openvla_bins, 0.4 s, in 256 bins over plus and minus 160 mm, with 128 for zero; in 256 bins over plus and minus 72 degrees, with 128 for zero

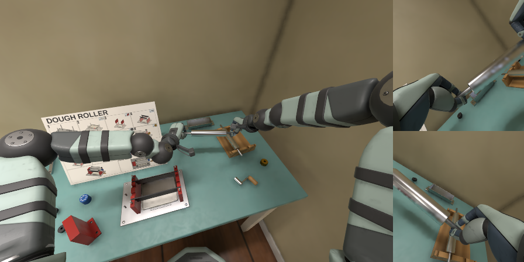R 156 13 638, -26 68 69, -1 -72 70, 0, tips 12 34 104, 14 42 105, 5 38 52, -8 36 47. L -50 13 637, 28 23 93, 2 97 -24, 0, tips 12 -36 104, 14 -43 105, 5 -38 53, -8 -36 47. Base. Camera 1480, 0 -70 -72

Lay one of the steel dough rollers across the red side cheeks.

127 128 127 128 128 128 2 129 128 128 128 129 130 128 128 128 128 128 128 127 128 128 128 128 128 0 128 127 128 128 128 128 128 128 128 128 128 128 43 163 141
